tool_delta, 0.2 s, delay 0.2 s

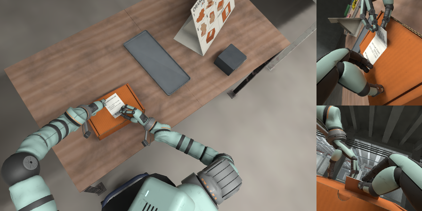R -35 1070 354, -88 39 29, -23 -86 46, 5, tips 17 29 104, 16 44 106, 3 49 105. L -146 1080 367, -10 97 23, -73 9 -68, 40, tips 13 -13 105, 17 -66 106, 3 -66 105. Base. Camera 1179, 11 93 34, 99 -12 0

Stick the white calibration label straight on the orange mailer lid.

R499503503502501499517t494489501i501508500m500504500 L502502505500500500499t500501500i500500500m500500500 B500500500
